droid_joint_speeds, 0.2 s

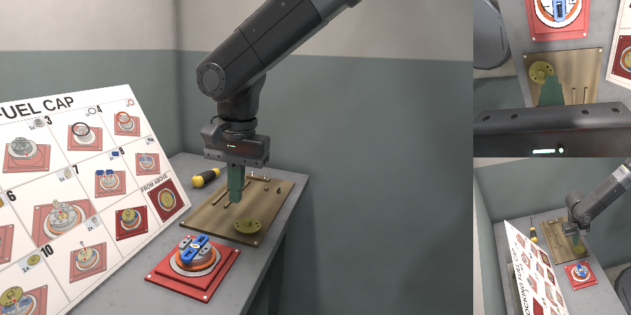R joints -10 44 85 0 50 -91, 576 28 73, 0 0 -100, 98 19 0, 0. Torso joints 469. Base. Camera 295 455 344, 51 -78 -35, -83 -56 2

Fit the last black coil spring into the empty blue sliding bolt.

[0.44, -0.01, 0.02, 0.00, -0.01, -0.44, 0.89, 0.000, 0.000, 0.000, 0.00]
